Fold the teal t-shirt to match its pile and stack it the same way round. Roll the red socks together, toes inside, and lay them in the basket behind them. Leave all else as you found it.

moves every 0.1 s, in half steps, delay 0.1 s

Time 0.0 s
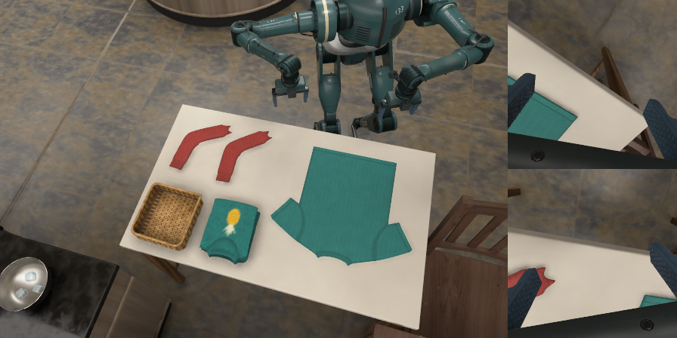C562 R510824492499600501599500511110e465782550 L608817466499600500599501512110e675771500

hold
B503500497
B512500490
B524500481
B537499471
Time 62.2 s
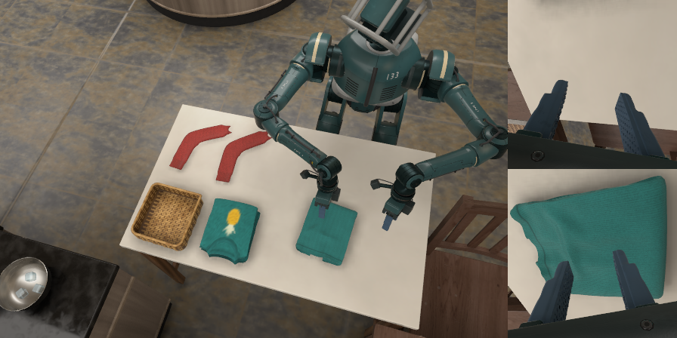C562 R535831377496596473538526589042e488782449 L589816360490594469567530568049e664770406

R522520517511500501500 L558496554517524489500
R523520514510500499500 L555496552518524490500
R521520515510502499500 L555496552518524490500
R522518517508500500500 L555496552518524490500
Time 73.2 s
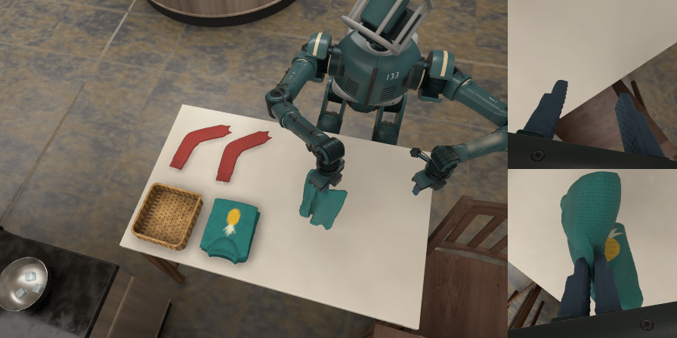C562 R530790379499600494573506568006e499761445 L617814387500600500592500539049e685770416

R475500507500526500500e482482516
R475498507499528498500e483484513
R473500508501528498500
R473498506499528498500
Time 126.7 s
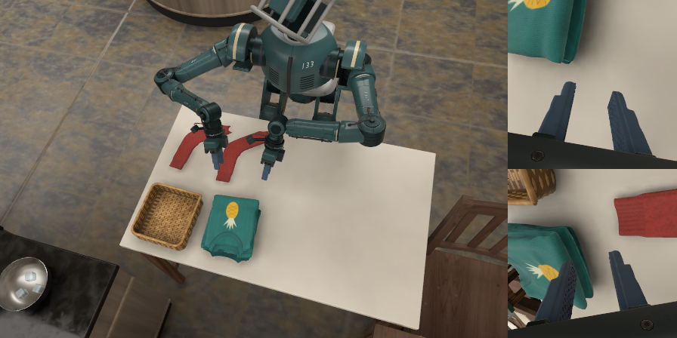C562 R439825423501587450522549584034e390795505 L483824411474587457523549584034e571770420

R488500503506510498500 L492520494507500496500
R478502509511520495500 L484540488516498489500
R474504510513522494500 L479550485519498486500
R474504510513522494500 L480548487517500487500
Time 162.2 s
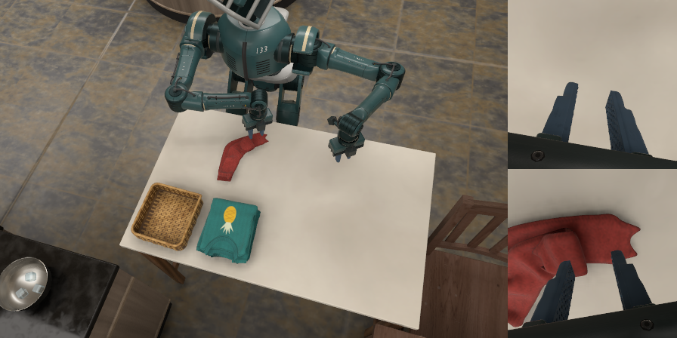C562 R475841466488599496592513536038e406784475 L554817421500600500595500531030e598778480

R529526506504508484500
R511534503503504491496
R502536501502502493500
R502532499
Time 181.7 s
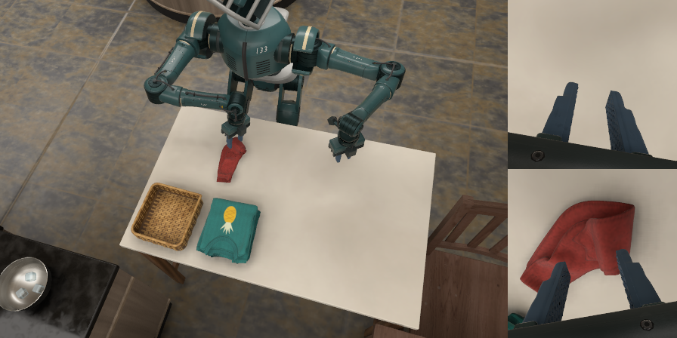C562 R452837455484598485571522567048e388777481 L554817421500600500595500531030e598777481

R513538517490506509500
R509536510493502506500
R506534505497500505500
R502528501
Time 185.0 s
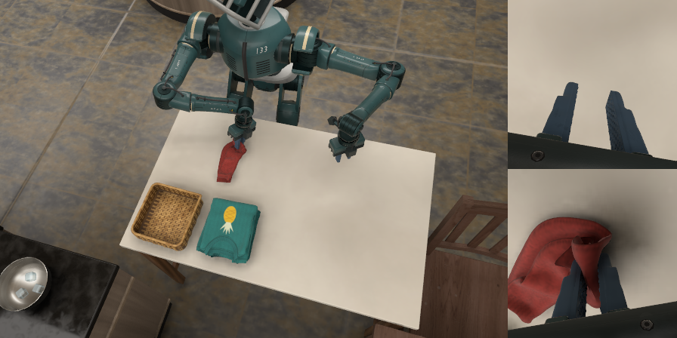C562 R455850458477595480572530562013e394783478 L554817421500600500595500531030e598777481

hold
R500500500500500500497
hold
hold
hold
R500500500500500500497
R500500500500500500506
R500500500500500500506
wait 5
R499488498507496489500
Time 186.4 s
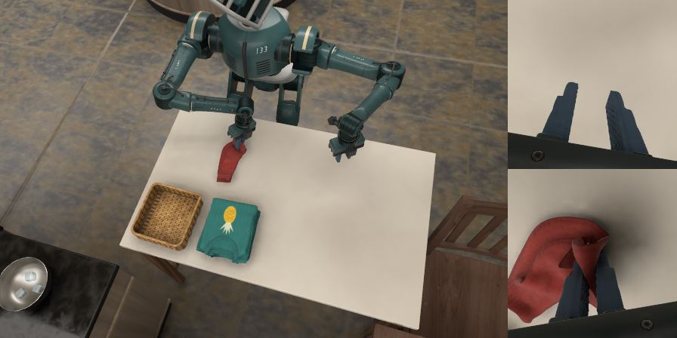C562 R455850458477595480572530562009e394783478 L554817421500600500595500531030e598777481

R500476500517490480500
R500470506524488474500
R501470512526488474500
R503472518526488476500
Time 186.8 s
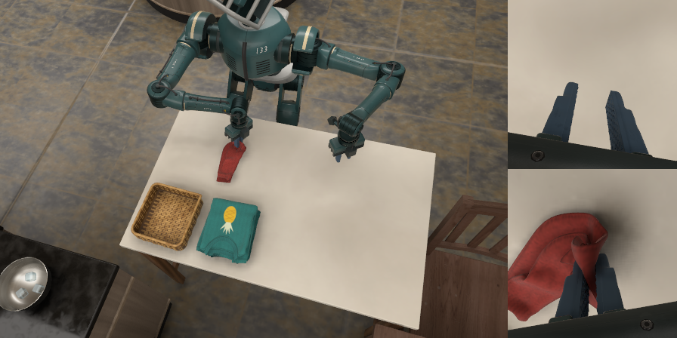C562 R455846459489599489571515569009e388783481 L554817421500600500595500531030e598777481

R504476520526488476500
R504480520526488476500
R503484518527490477500
R503490516529490479500
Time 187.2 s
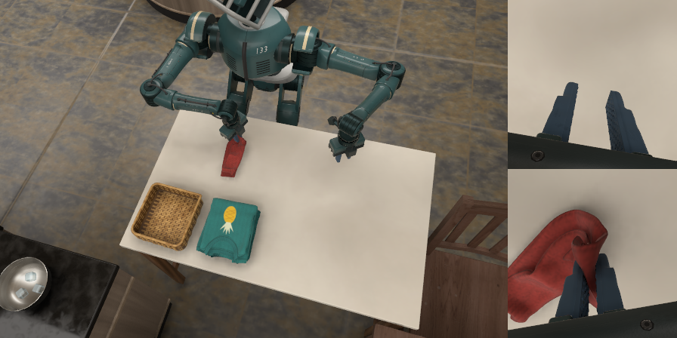C562 R456840463508599508565489575009e381786485 L554817421500600500595500531030e598777481

R500494513529488479500
R498496507529488477500
R497498503527488479500
R496502499530488481500
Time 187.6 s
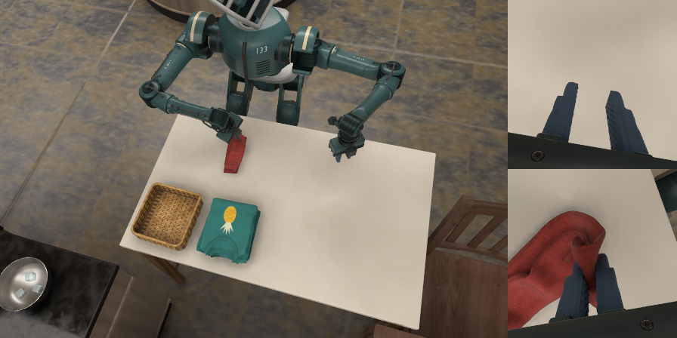C562 R455838465524592532553460575009e379793487 L554817421500600500595500531030e598777481

R497502497530488481500
R496504493530490481500
R494506493530490481500
R494510493530488483500
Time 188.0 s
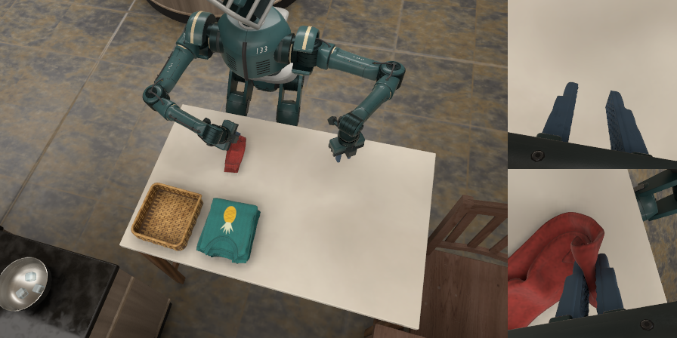C562 R455839465531581550542441569009e381797486 L554817421500600500595500531030e598777481

R495512491529488485500
R493516490525488486500
R490520488522490489500e536514487
R490520488515494494500e528502488
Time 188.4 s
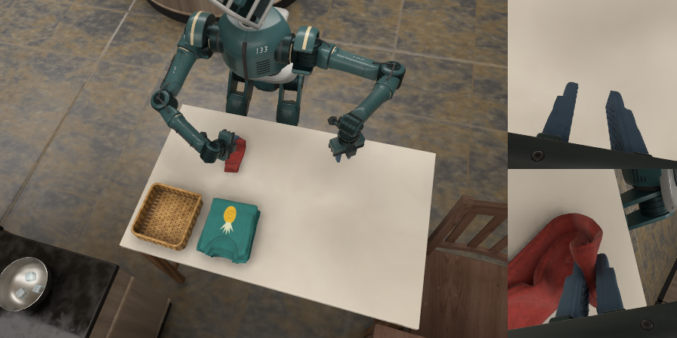C562 R453842463535562570527421556009e390803484 L554817421500600500595500531030e598777481

R490518488508496498500e518496490
R493516490e511496495
R494514493500500500500e503494497
R497508497
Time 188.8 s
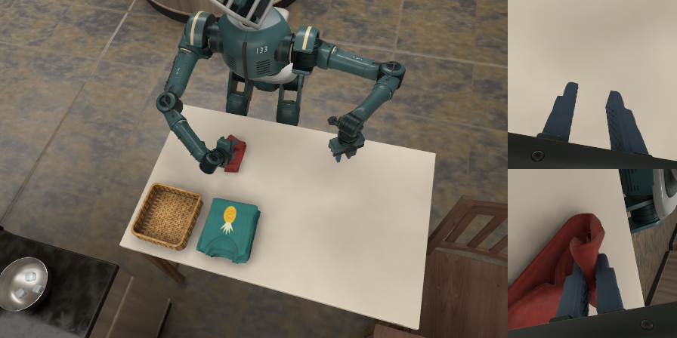C562 R451846460535557574524418552009e392803482 L554817421500600500595500531030e598777481

hold
hold
hold
R504496499498494501500
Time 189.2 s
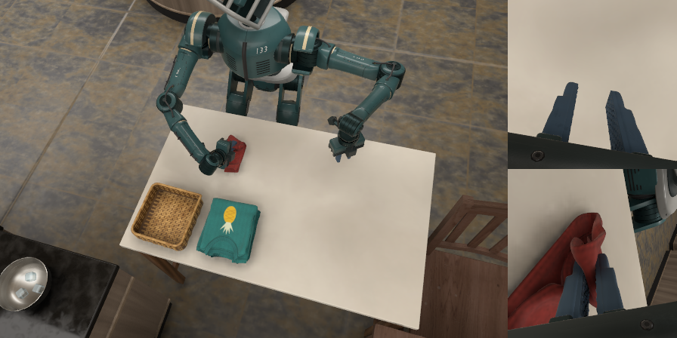C562 R451846460535557574524418552009e392802482 L554817421500600500595500531030e598777481

R508494498496488501500
R512496497494484502500
R512500497493484504500e525480486
R509502495493484504500e525476486
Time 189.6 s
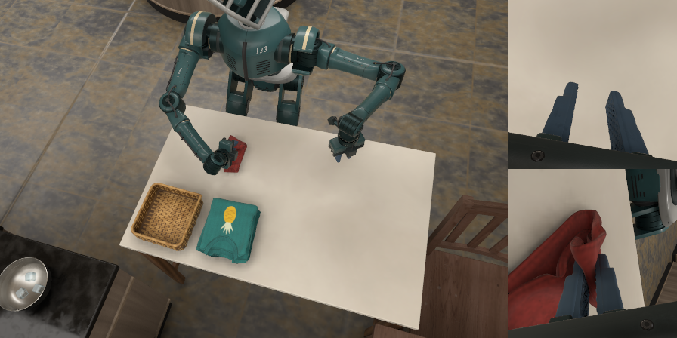C562 R453846460526561575520421557008e397800480 L554817421500600500595500531030e598777481

R505502496494488502500e516480491
R501502498
hold
hold
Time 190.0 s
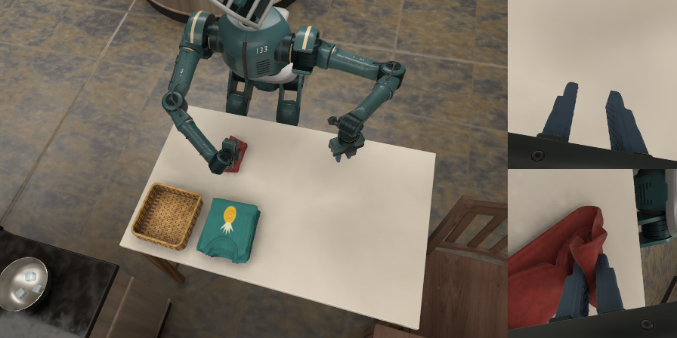C562 R453846459522563575517422561008e399797478 L554817421500600500595500531030e598777481

hold
R501496502498500501515
R501492504496500501500
R501492502494500502500
R499494496492500502500
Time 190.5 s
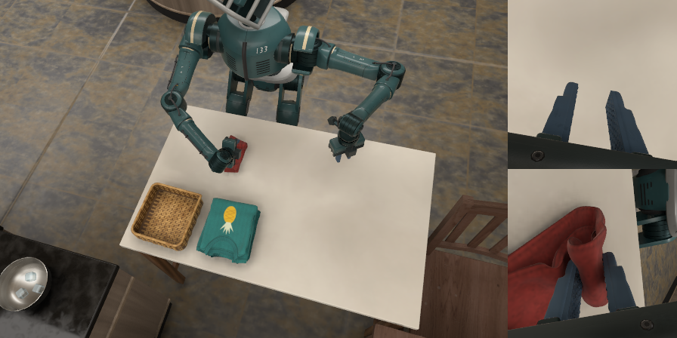C562 R454845459521564574517423562023e398797478 L554817421500600500595500531030e598777481

R495498485488500503500
R493498477487500504500
R491498471485500505500
R491496469483500505500
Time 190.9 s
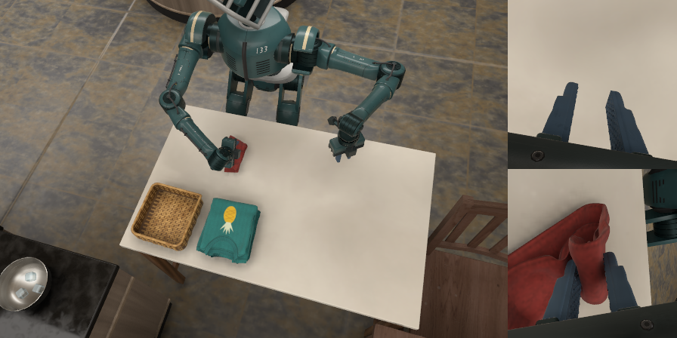C562 R453844456520571568519429568023e398795478 L554817421500600500595500531030e598777481

R491488471479500506500
R492480473477500507500
R495470483475500505500
R498468492476500505500e475462505
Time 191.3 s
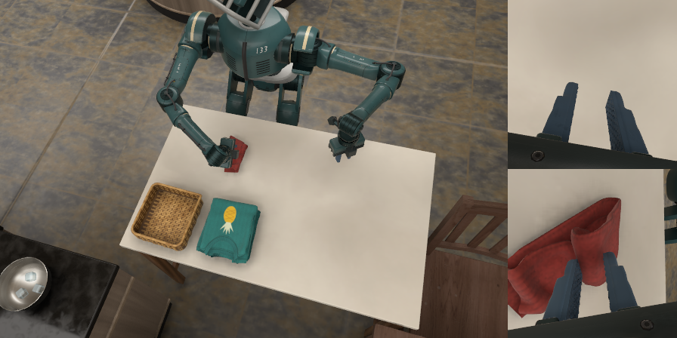C562 R451841450516581556522442578023e396790478 L554817421500600500595500531030e598777481

R499478498485500505500
hold
R500500500
hold
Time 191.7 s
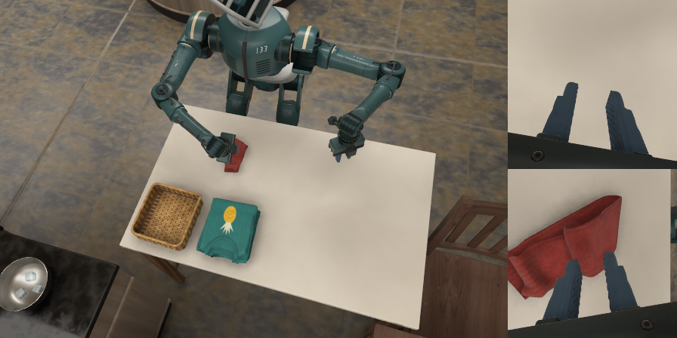C562 R451838449514587548523450583023e393785479 L554817421500600500595500531030e598777481

R500498500498500501540
R502490506485500505540
R501482512471500509540
R503482518465500508533
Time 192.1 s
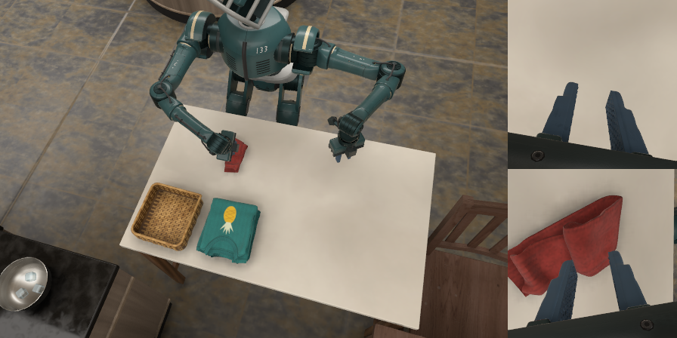C562 R451836450512590542524457587038e392783479 L554817421500600500595500531030e598777481

R506488519463502509500
R506494519464502511500e475468514
R506498519464500511500e483466511
R506500519465500510500e486468510
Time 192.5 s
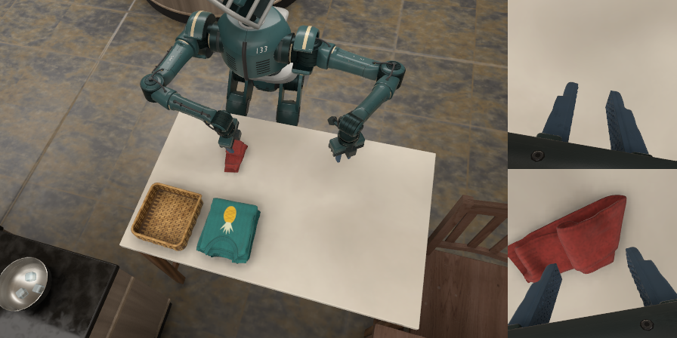C562 R452834455504599512527487595066e384775483 L554817421500600500595500531030e598777481

R504502520465500510500
R504504520465500510500
R505504517465500510500
R504504513467500510500
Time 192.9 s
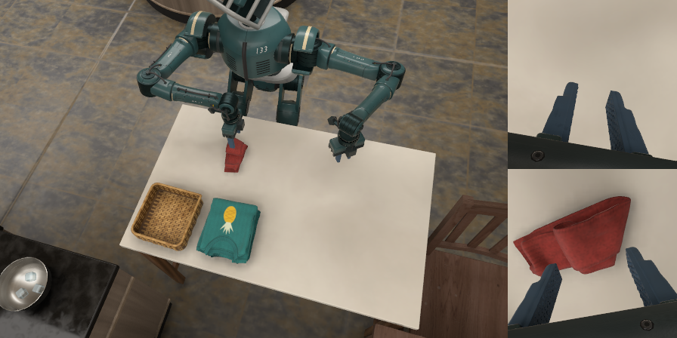C562 R453834458496599486528514595066e383770484 L554817421500600500595500531030e598777481

R503504512473500506500
R502502508484500503500
R501500502
hold
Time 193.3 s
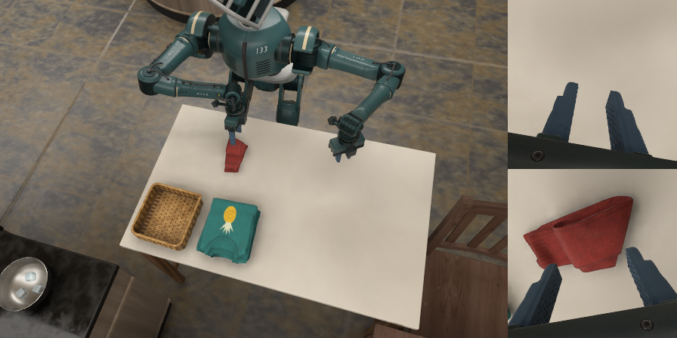C562 R454835460494596473527528592066e384768484 L554817421500600500595500531030e598777481

hold
R477484499499500502496 L466504504500488500520
R453466497495500504500 L432508510502478499500
R443458498494500502496 L414510513501472498500
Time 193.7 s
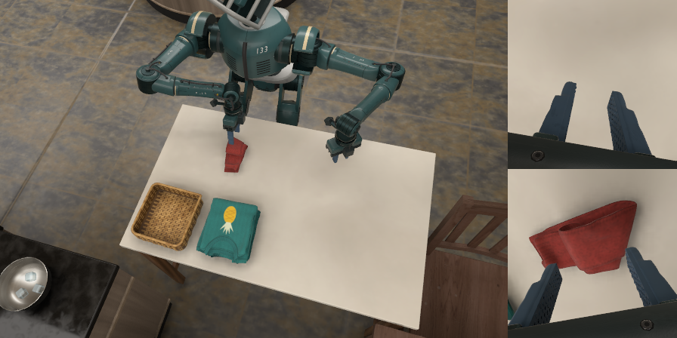C562 R451833460492596472527529592062e383767485 L549818422500600500593500537038e597777480

R443458498494502502496 L414510511499470498500
R443458498493502504500 L417512510500472500500
R443458498493502504496 L418512512500472500500
R445458498495502504500e459474545 L416510512500472500500
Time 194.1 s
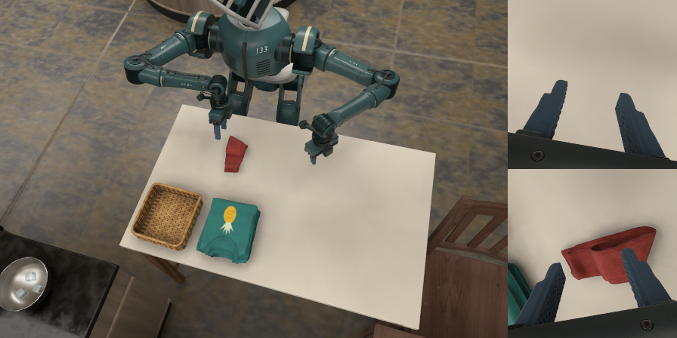C562 R437822459490594467527535590054e370762495 L529820425501600501582499557050e589776468

R444458496493500504496e462478547 L415510510500470500500
R447466491491502505500 L415510510502470499500
R450474486488502503500 L416510512502472499500
R451478481487502504500 L418510512500472500500
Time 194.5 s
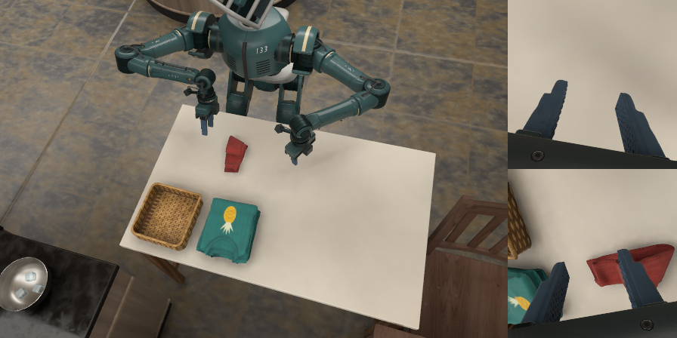C562 R427816458487592462527540588050e364759503 L513822427502600502570497572050e581775460

R451476481485502506500 L418510512500472500500e440492459
R453476483487504506500 L415510510500470500500e439490462
R453476481487504506500 L415510510500470500500
R451478481485502505500 L415512510501472502500
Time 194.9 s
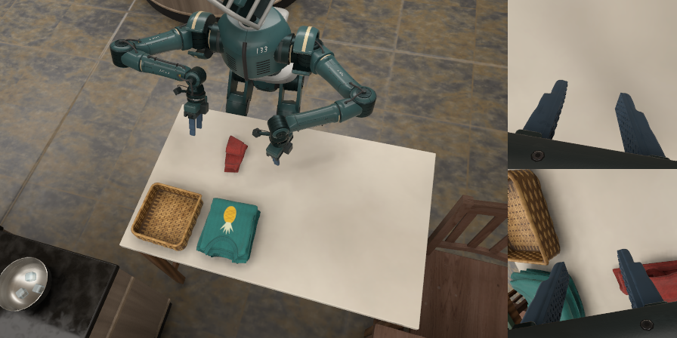C562 R417811454483587454527549583050e358759510 L496824430502600502553497585050e568773451

R451478481485502505500 L415512510500472500500
R451476483487502504500 L418510512500472500500
R453476481487502506500 L418512512500472500500
R453476481485502506500 L426518511500478500500
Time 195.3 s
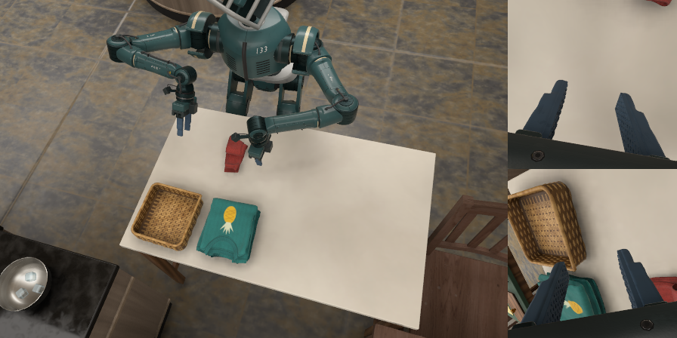C562 R406806450480581445526558577050e353761518 L478827432502600503534496594050e553773445

R451476481485504505500 L433526512502482499500
R451474483485504505500 L437530512502486501500
R451474483487502504500e487502535 L439530512502486501500
R451476483487502504500 L438528510502486501500
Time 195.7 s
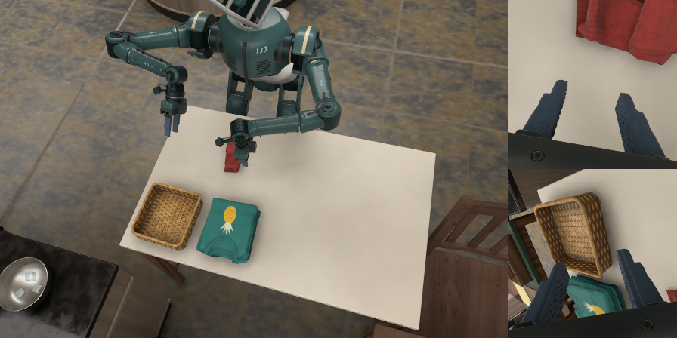C562 R396801446476574437525567570050e350763525 L464832435501600505522495597050e539775442

R451476483485502506500 L436528511502486499500
R453476481485502506500 L437530512500486500500
R455478482487502504500 L443528511500488500500
R472486490492502502500 L464518506500492500500
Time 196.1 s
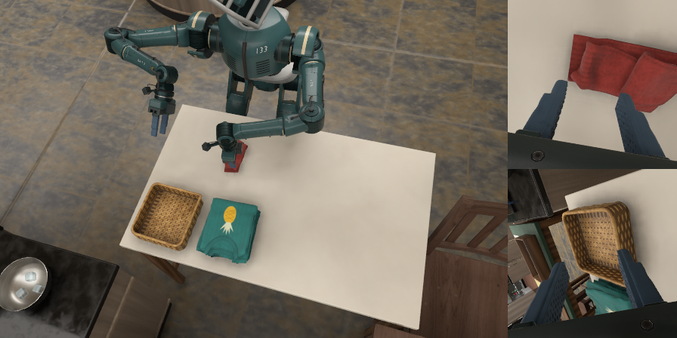C562 R385795443472566431524575562050e347764532 L450838437501600507511493599050e526779441

hold
R500498500 L500500500501500502500
hold
hold
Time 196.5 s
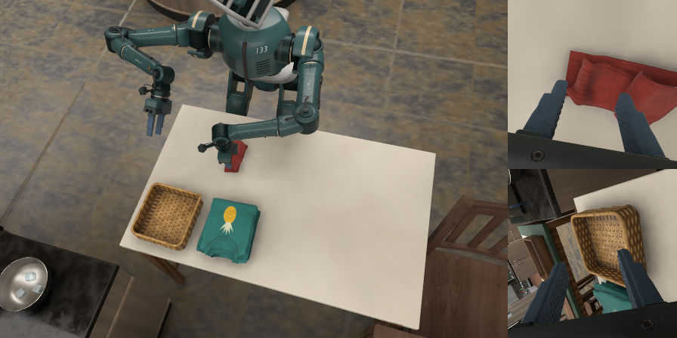C562 R383794442471565429523576560050e347765534 L447840438501600507509493599050e522780441

L501516502498500501500
L502534501
L502540501498500499500e500508500
L502534499496500499500e498508501
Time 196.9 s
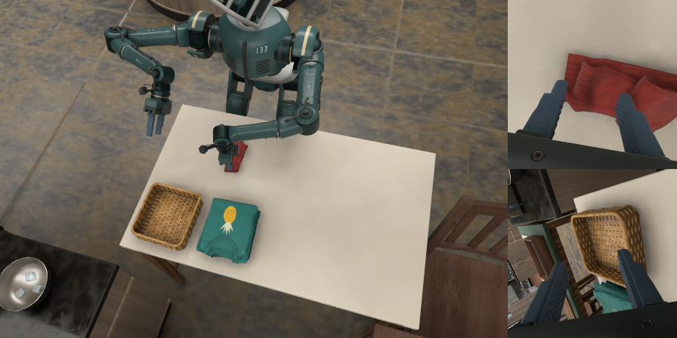C562 R383794442471565429523576560050e346765534 L448844438501600506509494599050e522782441

L502528501e500508500
L502526501e506512500
L502520499
L500514500498500501500
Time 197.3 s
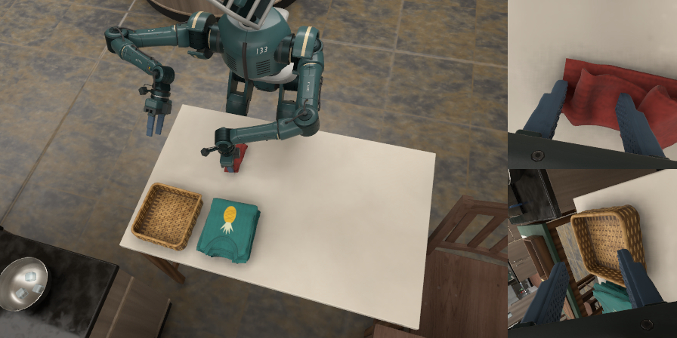C562 R383794442471565429523576560050e347765534 L448850438501600504509496600050e522784441

L500510500
L501508502
L501508502
hold
hold
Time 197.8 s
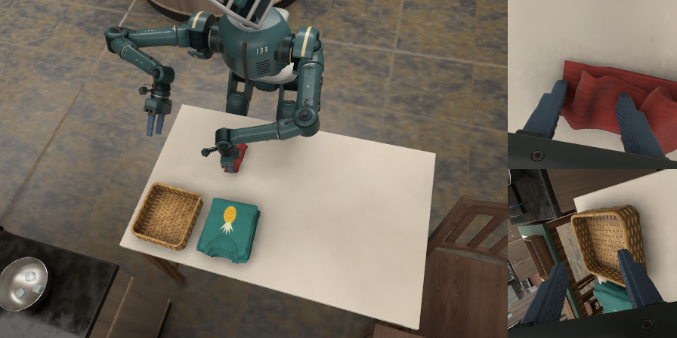C562 R383794442471565429523576560050e347765534 L448851438500600503509497600050e522784441

L501508504502500499491
L502508508
L501508512
L501508512500500500491
L501508512
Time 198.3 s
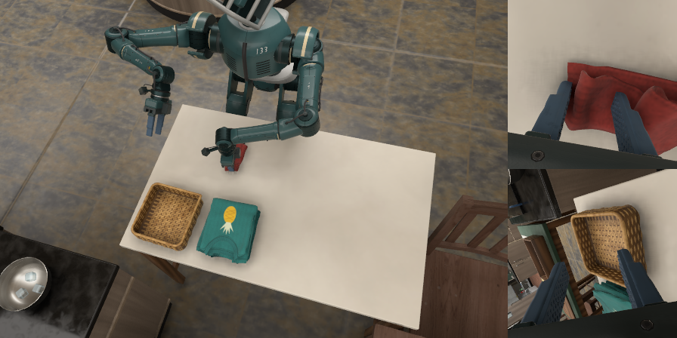C562 R383794442471565429523576560050e347765534 L448851439500600503509497600041e522784441

L503508510502500499491
L501506512
L503506510500500500491
hold
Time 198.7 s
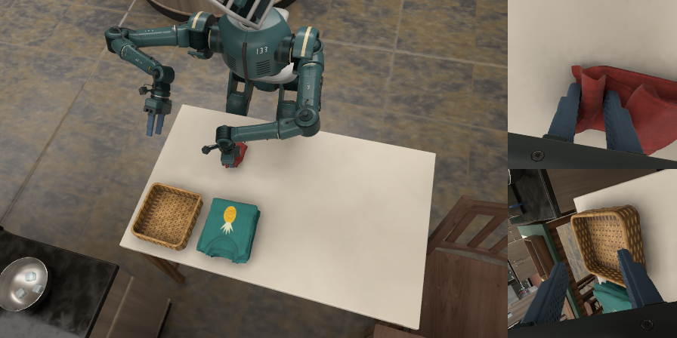C562 R383794442471565429523576560050e347765534 L448851441500600504509496600024e523784441

L502506501499500498493
hold
L500508500500500500496
L500508500500500500500
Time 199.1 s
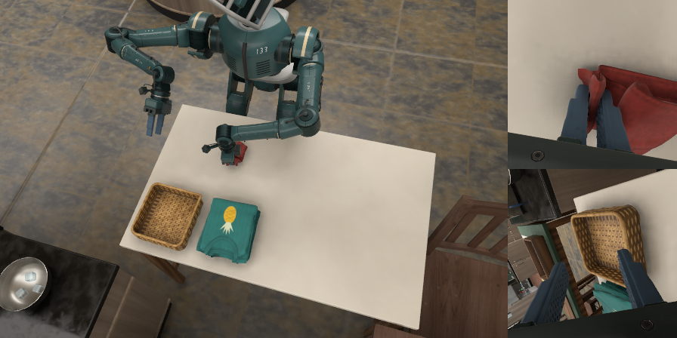C562 R383794442471565429523576560050e347765534 L448851442500600503509497600010e523784441

L501506502500500500497
hold
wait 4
L501496502499500498500
L501484502498500499500
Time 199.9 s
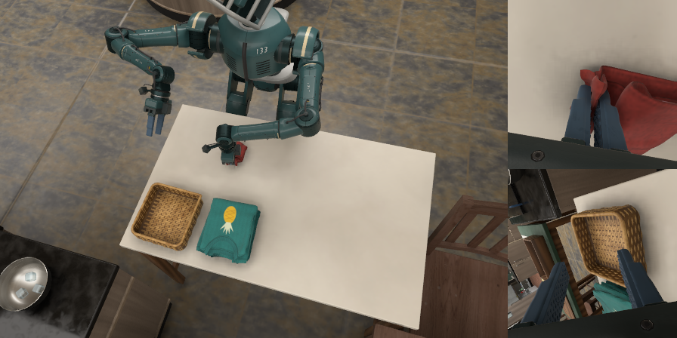C562 R383794442471565429523576560050e347765534 L448851442500600503509497600006e523784441

L501470502496500499500
L501458502494500502500
L501448504494502502500
L503444503496504499500
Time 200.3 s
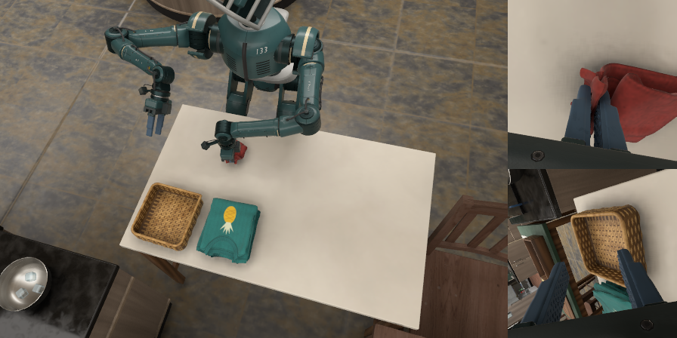C562 R383794442471565429523576560050e347765534 L448846443500600500509500600005e523781441

L505436503494506500500
L507432502492508500500
L509430502492510500500
L508430500492510500500
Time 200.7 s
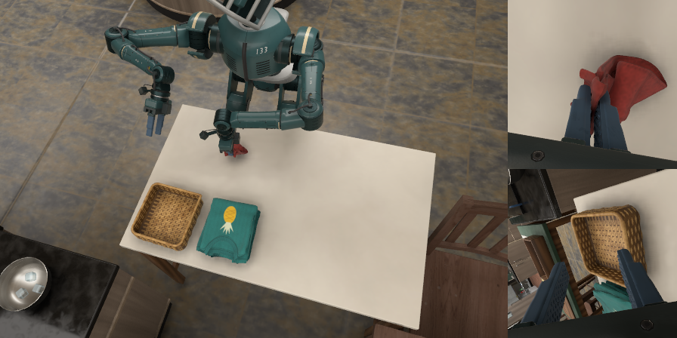C562 R383794442471565429523576560050e347765534 L449832443499600495513505599005e525774442

L510430499490510501500
L512428497490510503500
L515430494490510503500
L515436494492508500500
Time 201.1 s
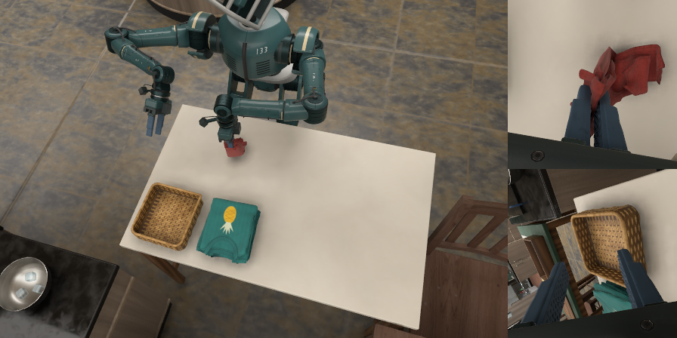C562 R383794442471565429523576560050e347765534 L452817443498599489520512597005e528765443

L512458497494506500500
L504486499498502501500
hold
hold
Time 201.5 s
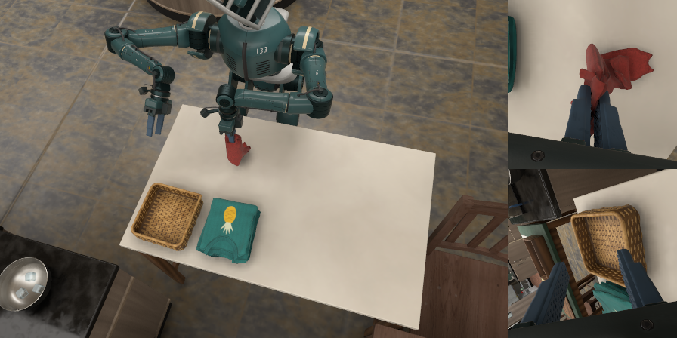C562 R383794442471565429523576560050e347765534 L454808442496599485524516596005e531761444

L500500500
hold
hold
L505474496497504503500
L510448493492508507500
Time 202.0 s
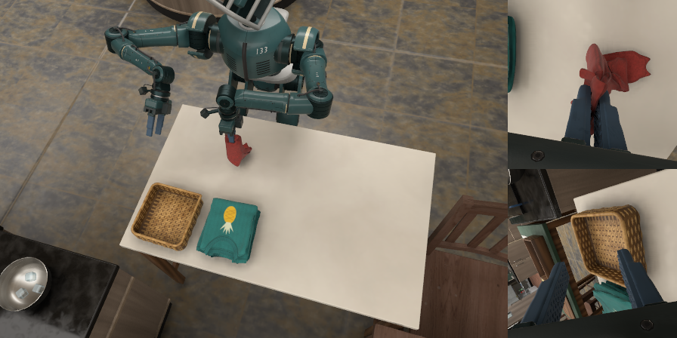C562 R383794442471565429523576560050e347765534 L454808442496599485524516596005e531760444

L514436492490508507500
L516440491492508507500
L514440492492508507500e526470511
L514438492492508507500
